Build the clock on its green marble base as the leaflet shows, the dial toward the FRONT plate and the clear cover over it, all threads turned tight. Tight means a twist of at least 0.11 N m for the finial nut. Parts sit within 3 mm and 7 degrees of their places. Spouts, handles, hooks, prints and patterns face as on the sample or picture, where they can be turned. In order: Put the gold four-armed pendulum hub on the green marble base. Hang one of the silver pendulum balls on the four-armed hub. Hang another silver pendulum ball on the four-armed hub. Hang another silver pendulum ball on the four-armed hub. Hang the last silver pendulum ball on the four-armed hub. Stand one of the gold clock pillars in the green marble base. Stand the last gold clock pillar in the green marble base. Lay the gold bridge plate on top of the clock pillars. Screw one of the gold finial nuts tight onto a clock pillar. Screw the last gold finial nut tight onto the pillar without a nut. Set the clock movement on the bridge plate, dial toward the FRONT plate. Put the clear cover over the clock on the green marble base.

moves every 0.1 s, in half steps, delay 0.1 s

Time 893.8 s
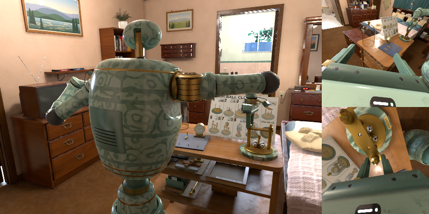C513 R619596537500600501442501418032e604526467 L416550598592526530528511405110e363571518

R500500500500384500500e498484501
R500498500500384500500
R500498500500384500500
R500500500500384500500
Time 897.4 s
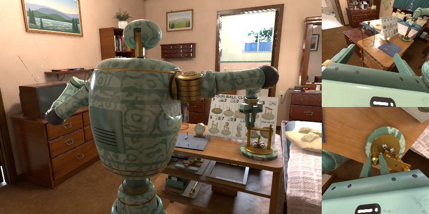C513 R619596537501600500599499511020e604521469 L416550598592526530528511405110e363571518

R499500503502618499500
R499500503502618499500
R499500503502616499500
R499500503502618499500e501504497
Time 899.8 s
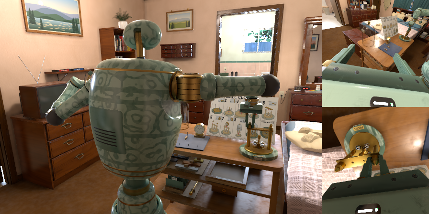C513 R619596537500600500408500539020e604529467 L416550598592526530528511405110e363571518

R498500501500454500500
R498500501500412500500
R500500500500388500500
R500498500500384500500
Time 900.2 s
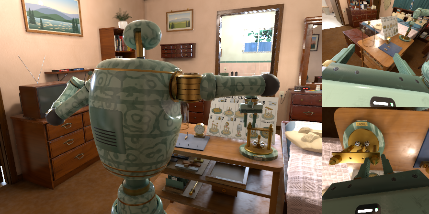C513 R619596537500600500400500508032e604529467 L416550598592526530528511405110e363571518

R500498500500384500500
R500498500500384500500
R500500500500384500500e498482501
R500500500500384500500
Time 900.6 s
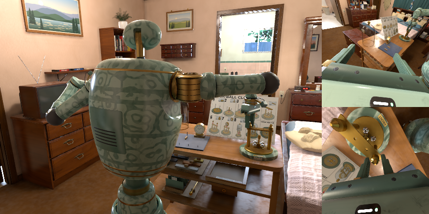C513 R619596537500600500427500432032e604527467 L416550598592526530528511405110e363571518

R500498500500384500500
R499498498500384500500
R500500500500384500500
R500500500500384500500
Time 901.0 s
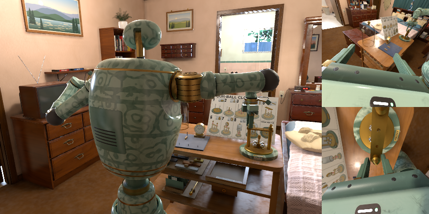C513 R619596537500600500501500400032e604524468 L416550598592526530528511405110e363571518

R500498500500384500500
R499498498500384500500
R499500498500384500500
R500500500500384500500
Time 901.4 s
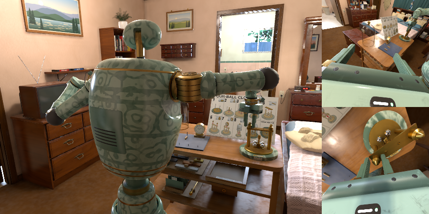C513 R619596537501600500574500433032e604523468 L416550598592526530528511405110e363571518

R500498500500384500500
R502498499500382500500
R499500498500384500500
R500500500500384500500
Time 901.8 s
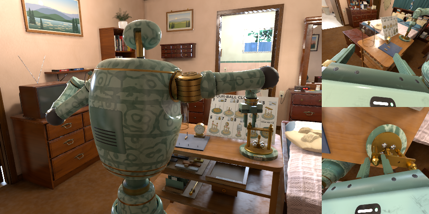C513 R619596537501600500599499510032e604522469 L416550598592526530528511405110e363571518

R500500500500384500500
R500498500500384500500e499488505
R499498498500384500500
R499498498500384500500
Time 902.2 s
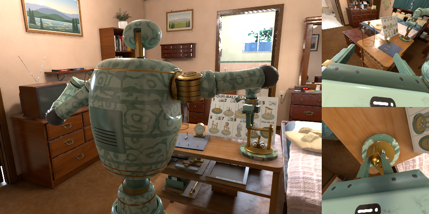C513 R619596537501600501560499580032e604520469 L416550598592526530528511405110e363571518

R500500500500384500500
R500500500500384500500
R500500500500384500500
R499498498499390498500
